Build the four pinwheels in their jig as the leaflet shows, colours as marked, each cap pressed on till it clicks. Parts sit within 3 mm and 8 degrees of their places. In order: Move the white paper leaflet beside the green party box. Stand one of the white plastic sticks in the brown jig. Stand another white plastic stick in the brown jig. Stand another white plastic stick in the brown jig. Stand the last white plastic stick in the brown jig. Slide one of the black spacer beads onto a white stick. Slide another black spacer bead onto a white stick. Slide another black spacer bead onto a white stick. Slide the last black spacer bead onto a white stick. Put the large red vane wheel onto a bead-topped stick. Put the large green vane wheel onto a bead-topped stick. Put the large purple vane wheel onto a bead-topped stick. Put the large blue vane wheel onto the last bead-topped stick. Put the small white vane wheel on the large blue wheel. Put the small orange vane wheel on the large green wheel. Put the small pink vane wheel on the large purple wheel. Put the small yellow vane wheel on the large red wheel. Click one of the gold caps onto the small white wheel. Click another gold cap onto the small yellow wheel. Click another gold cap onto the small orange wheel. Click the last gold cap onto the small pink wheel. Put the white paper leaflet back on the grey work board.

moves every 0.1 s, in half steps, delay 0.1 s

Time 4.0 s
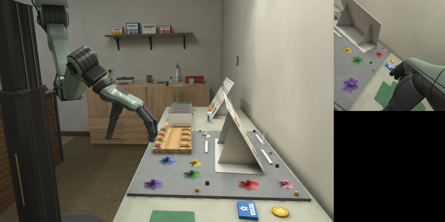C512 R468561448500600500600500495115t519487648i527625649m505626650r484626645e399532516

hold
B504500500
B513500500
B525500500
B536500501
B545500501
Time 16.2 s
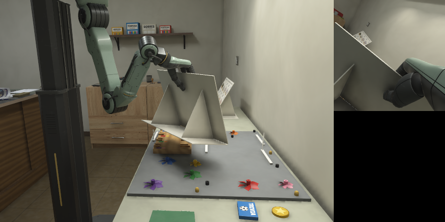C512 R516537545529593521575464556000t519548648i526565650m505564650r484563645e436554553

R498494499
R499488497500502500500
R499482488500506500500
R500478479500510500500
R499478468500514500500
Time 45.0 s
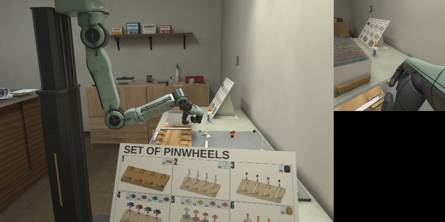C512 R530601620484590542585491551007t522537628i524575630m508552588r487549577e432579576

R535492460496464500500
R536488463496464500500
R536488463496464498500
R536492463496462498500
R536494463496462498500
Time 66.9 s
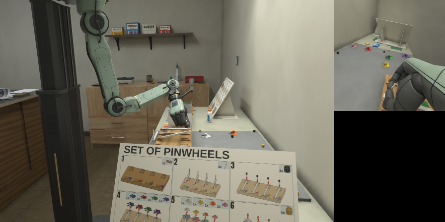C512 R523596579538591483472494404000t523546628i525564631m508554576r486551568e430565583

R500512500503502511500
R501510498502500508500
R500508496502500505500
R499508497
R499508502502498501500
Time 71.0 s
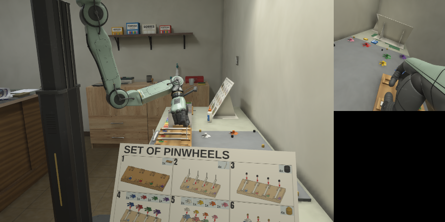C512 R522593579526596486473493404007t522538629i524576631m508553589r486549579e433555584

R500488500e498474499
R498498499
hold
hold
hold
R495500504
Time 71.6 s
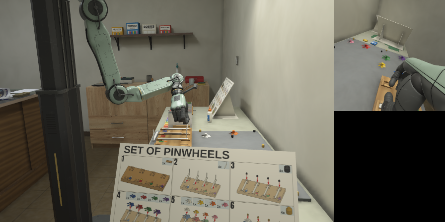C512 R522590579526596486473493404007t522538629i524576631m508553589r486549580e433549583

R486502509499496497500
R472504514498494495500
R459506521498492492500
R443508531497488489500
R430512537498486487500
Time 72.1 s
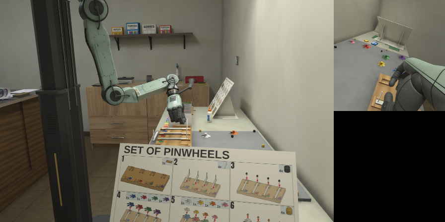C512 R516591583530594486477493403007t522538629i524576631m508553589r486549580e427550582

R421514542499484486500
R417516544497484485500
R418516542499484486500
R424514541499484488500
R425516535499484488500
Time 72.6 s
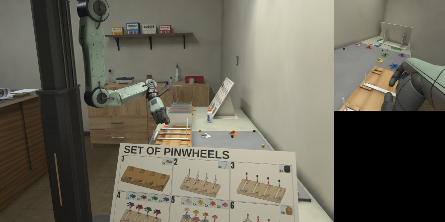C512 R496594594545588488490492401008t522538629i524576631m508553589r486549580e409551570

R427518527502484488500
R430520512503484490500
R436522497502486492500
R444524486503488495500
R458522482
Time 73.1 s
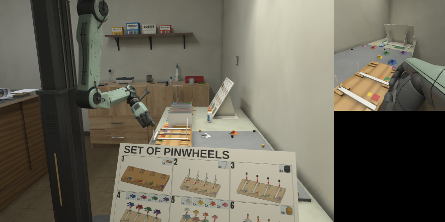C512 R477599600556582495503492400008t522538629i524576631m508553589r486549580e405549555

R474520486502498501500
R489516492
R497512496
R501506498
R501502498500498500500
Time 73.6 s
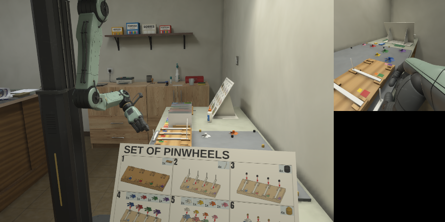C512 R470604597558582498507493400008t522538629i524576631m508553589r486549580e405547548

R500500500
R500498500500500500500
R502500501
R504506500
R512512499
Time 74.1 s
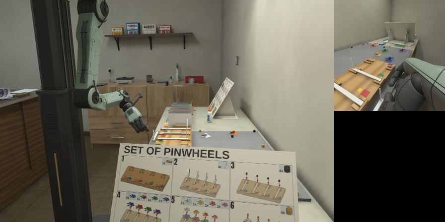C512 R470604597558582499507493400008t522538629i524576631m508553589r486549580e405547548

R518520501
R520524501t500502500i500497500
R520522501t500501500i500499500
R518520501t500503499i500497499m500500498r500500498
R515516501t500501500i500498500m500500501r500499500
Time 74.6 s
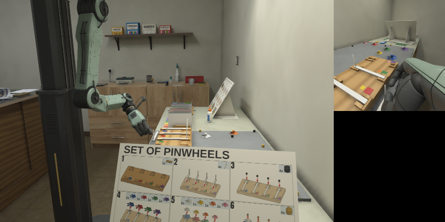C512 R475609597558582498507493400006t522539629i524574631m508553589r486549580e404548551

R511510501t500503500i500495500
R507506499t500503501r500500501
R504504500t500503500i501495500
Rt500503500i501495500
Rt500504500i501495500
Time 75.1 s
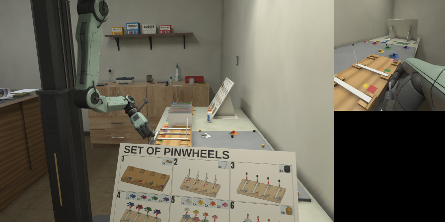C512 R478612597558582498507493400000t522542629i524569631m508553590r486548580e404548553

Ri500495500
Rt500504500
Rt500501499i500499499m500500499
Rt501503497i501497497m500500497r500500497
Rt501505496i501494496m500499496r500500496
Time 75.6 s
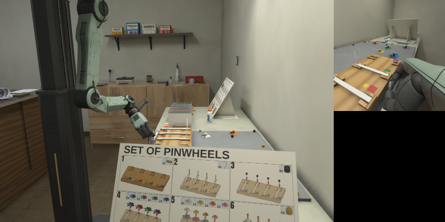C512 R478612597558582499507493400000t522545629i525565631m508553590r486549580e404548553

Rm500500496
R500496500t500505498m500500496r500500497
R500488500i501496498m500500496r500500497
R500476500t500502499i500498499m500500496r500500497
R497460501500498500500t500502500m500500496r500501497
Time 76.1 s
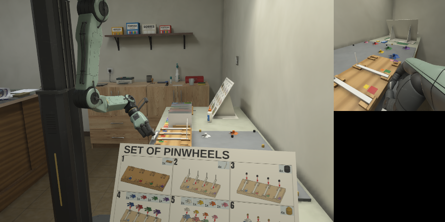C512 R478610597558582499507493400000t522545628i525563630m508553583r486549574e404548553

R497444510501494503500m500500496r500501497
R498430521500486504500m500501498
R504424531499482506500t501504498m500501498r500501498
R518426535499480506500i500497499m500501498r500501498
R539426532497478505500t502505497i501496498r500501498
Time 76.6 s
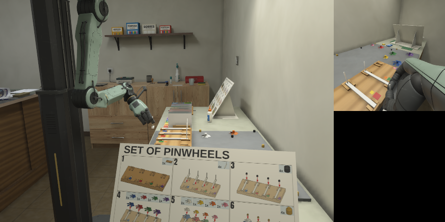C512 R478593602554584505518494402000t522545629i525564630m508554579r486550570e403548550

R559424525497478505500t501505497m500500498r500501498
R575422517498480504500t501506497i501495497
R581424509499480502500
R582426499499478502500
R579430488499474502500i501495498m500500499
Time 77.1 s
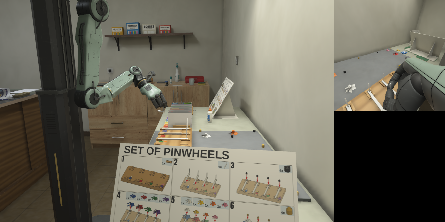C512 R496572608547587514538494408000t522546628i525563630m509554576r486551568e403550560

R572436480499472502500
R563442472500470500500
R554448468501470498500
R545458463501470498500
R539464462501472498500
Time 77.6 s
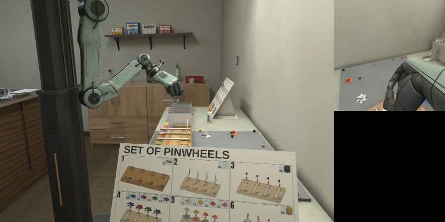C512 R513556601539588526562496422000t522546628i525563630m509554576r486551568e404551568

R532470461500472496500
R526474460500472496500
R520480459502474496500
R515482458504474497500
R514486457504474497500
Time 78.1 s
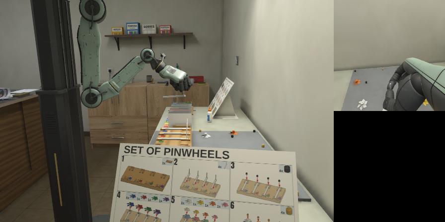C512 R520549591531587537581496441000t522546628i525563630m509554576r486551568e404551573

R510488456502474496500
R508488455502474496500
R507488454504474497500
R506490451504472497500
R504492446504468497500
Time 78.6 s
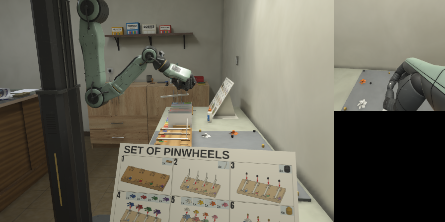C512 R522546579523585547593495464000t522546628i525563630m509554575r486551568e410551576

R504492441505466498500
R504490441505464498500
R503490443505466498500
R502492449504470500500
R501494460504476500500
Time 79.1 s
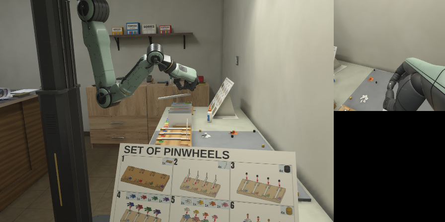C512 R522543564508583556600493495000t522546628i525563630m509554575r486551568e426550568

R499494472502482501500
R500496484500488500500
R502498492
Rt502504499i500497499
R500500500499500502500t502502500i500499500m500500501
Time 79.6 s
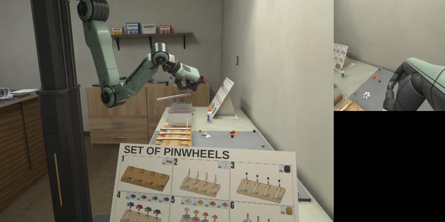C512 R522542558502582558599493508000t522546628i525563630m509554575r486551568e434548561

Ri500498499m500500502r500500501
Rm500500503r500499502
R500502500
R500510500e500512500
R500522500e501524498
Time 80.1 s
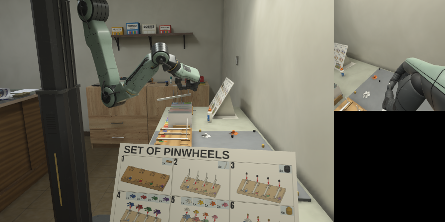C512 R522543558501582557599494508000t523545629i525564630m509554578r486550570e434548560

R500532500m500499501r500500501e501534498
R500540500e500538500
R500548500e496542503
R500550500e496542503
R500546500e497542501
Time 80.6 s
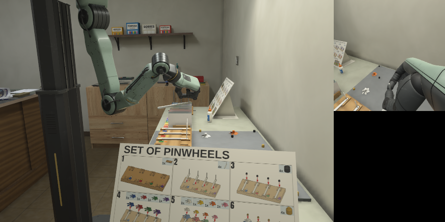C512 R522554558501582557599494508000t523545629i525564630m509553579r486550571e434557561

R500542500e500542500
R500542500e500542500
R500542500e500542500
R500538500e501542498
R500538500e501542498
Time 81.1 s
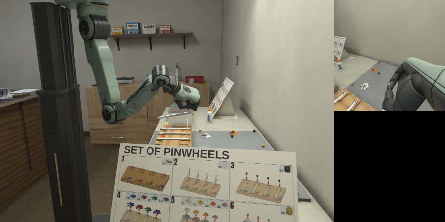C512 R522566558501582557600494508000t523545629i525564630m509553579r486550571e433569561

R500542500e500542500
R500544500e500542500
R500542500e500542500
R500540500e500542500
R500538500e501540498
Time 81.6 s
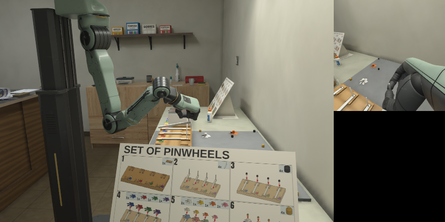C512 R522577558501582557599494508000t523545629i525564630m509553579r486550571e433581561

R500540500e500540500
R500542500e500540500
R499540502e500540500
R500538500e500540500
R500538500e501540498
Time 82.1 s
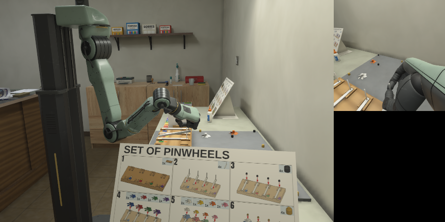C512 R522588558501582557599494508000t523545629i525564630m509553579r486550571e433592561

R500532500e504540497
R500522500e505534496
R500512500e504518497
hold
hold
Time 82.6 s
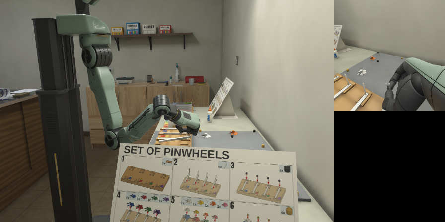C512 R522595558501582557600494508000t523545629i525564630m509553579r486550571e434601560

R497504501502498501500
R497508501504496505500
R497514501505496507500
R496518500506494510500
R495516502506494510500
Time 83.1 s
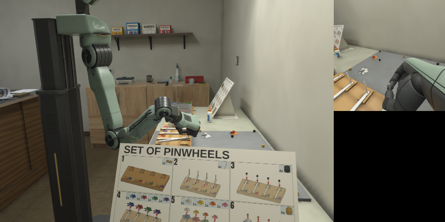C512 R521597558496580560599497510000t523545629i525564630m509553579r486550571e435600560

R496512500505496507500
R497512501
R500512500500502500500
R500512500499502497500
R497510501499502497500
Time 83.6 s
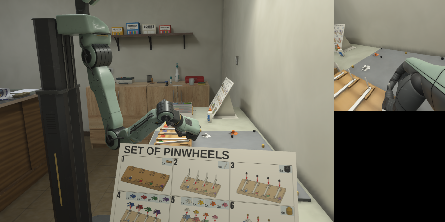C512 R520600559492578562599501512000t523545629i525564630m509553579r486550571e435600559

R497508501500502496500
R497506501498500495500
R496504500
R496504500499500497500t500503498
R495504502501500498500
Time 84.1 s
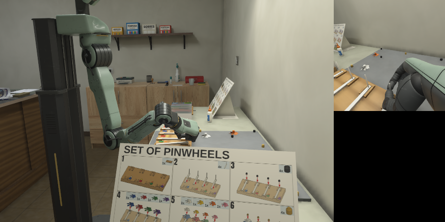C512 R519602559495579561599497512000t523545629i525564630m509553579r486550571e432601561

R495504502501500503500
R497506501502500505500
R500510500501498507500
R502510501501498507500
R503510499501500507500
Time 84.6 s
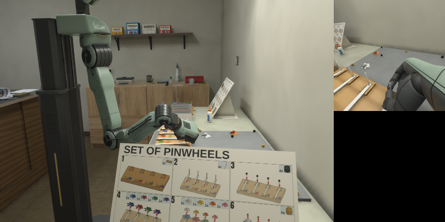C512 R519604559492578562599501512000t522545628i525564630m509553579r486550571e432601561

R503508499501500507500t501503499i501497498r500500499
R503506499500500504500t500502499i500498499
R503504499
Rr500500501
hold
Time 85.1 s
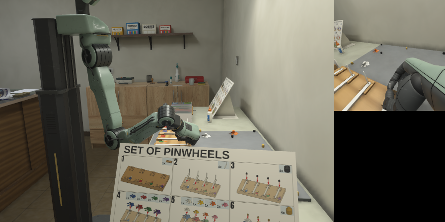C512 R519605559488577563599505512000t522545628i525564630m509553579r486550570e434601560

hold
Rt500501500i500499500
Rt501500500i500499500r500500499
Rt500499500i500501500
hold
Rt500499500i500502500
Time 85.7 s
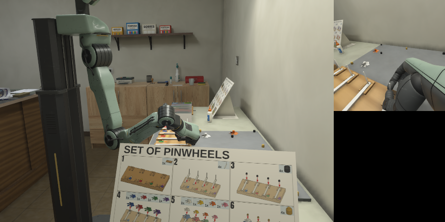C512 R519605559489577562599505512000t522544628i525564631m509553579r486550570e434601560

Rt500498500
R500494500t500494500i499506500r500500501
R500486500t500491501i499510500m500500505r500499505
R500478491t500491500i498511500m499500507r500499506
R503476481497500501500t500495500m499500507r500499506
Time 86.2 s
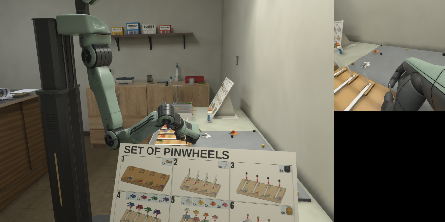C512 R519603559489577562599505512006t522537629i524573631m509552582r486550573e434601560

R506484463494500499500t500499500m499500505r500499505
R510492444493500496500i500501500m500500503
R512500427493500496500m500500502
R514502414488498496500m500500502r500500501
R514502406484498496500
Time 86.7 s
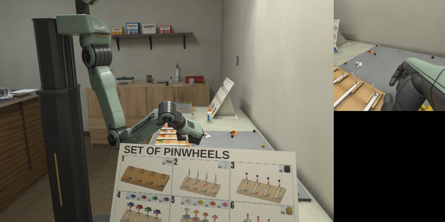C512 R522601544490581558599503512012t522534629i523578631m508552589r486548579e440598553

R514500401484500496500
R514500401483500493500
R514502401483500493500
R515506399482500495500
R517506400482500495500
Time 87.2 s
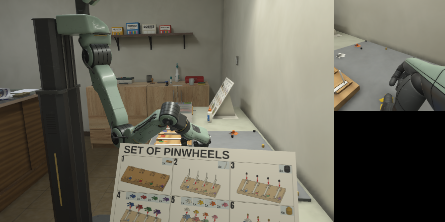C512 R526602516494589546599500513012t522534629i523578631m508552590r486548579e447592540

R516506402483500493500
R516506402483502493500
R516508402483502493500
R515510404483502493500
R516510411483502493500
